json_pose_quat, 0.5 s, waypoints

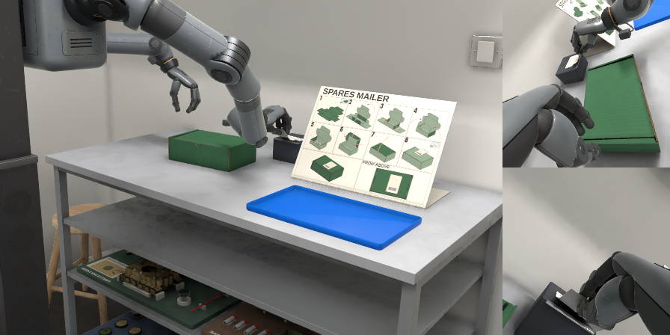R 735 -192 915, 70 2 -72, 72 1 70, 0, tips 17 41 122, 24 53 124, 6 53 124, -13 48 120. L 607 121 961, -10 1 -100, -58 82 7, 21, tips 17 -28 124, 25 -66 124, 6 -65 124, -14 -66 121. Base. Camera -716 -1286 1307, 74 62 -28, 65 -76 2
{"right": {"position": [0.735, -0.192, 0.915], "rotation": [0.261, 0.650, 0.661, 0.270], "gripper": 0.000, "thumb": [0.017, 0.041, 0.122], "index": [0.024, 0.053, 0.124], "middle": [0.006, 0.053, 0.124], "ring": [-0.013, 0.048, 0.120]}, "left": {"position": [0.607, 0.121, 0.961], "rotation": [0.044, 0.303, -0.952, -0.020], "gripper": 0.021, "thumb": [0.017, -0.028, 0.124], "index": [0.025, -0.066, 0.124], "middle": [0.006, -0.065, 0.124], "ring": [-0.014, -0.066, 0.121]}, "base": [0.000, 0.000, 0.000]}

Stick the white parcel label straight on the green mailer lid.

{"right": {"position": [0.677, -0.187, 0.979], "rotation": [0.310, 0.627, 0.639, 0.322], "thumb": [0.019, 0.053, 0.118], "index": [0.023, 0.047, 0.122], "middle": [0.006, 0.049, 0.122], "ring": [-0.013, 0.049, 0.120]}, "left": {"thumb": [0.017, -0.028, 0.123], "middle": [0.006, -0.066, 0.124]}}
